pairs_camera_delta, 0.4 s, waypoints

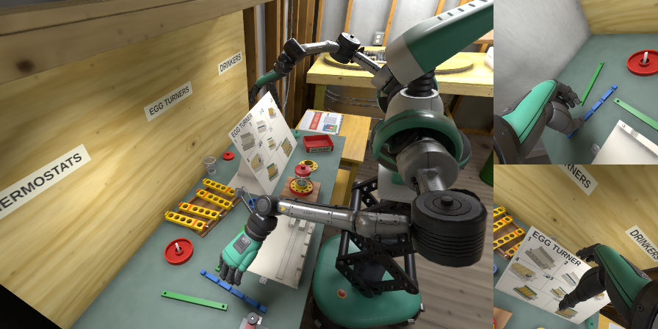R 72 -237 985, 7 80 60, -91 -19 36, 96, tips 15 -12 123, 21 106 124, 4 106 125, -13 107 122, -28 104 102. L -31 282 690, 0 75 66, 77 -43 48, 26, tips 15 -26 124, 21 -67 125, 4 -67 125, -12 -68 122, -28 -70 109. Base. Camera 754, -7 -80 -60

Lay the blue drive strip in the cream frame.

R: position x=+0 y=+0 z=+0 | L: position x=+1 y=+63 z=+29 rotation rx=-1.3 ry=-14.4 rz=-10.6 grip=+1 thumb thumb_x=+0 thumb_y=+0 thumb_z=+0 index index_x=+0 index_y=+0 index_z=+0 middle middle_x=+0 middle_y=+0 middle_z=+0 ring ring_x=+0 ring_y=+0 ring_z=+0 little little_x=+0 little_y=+0 little_z=+0 | base forward=+0 left=+0 turn_left=+0.0
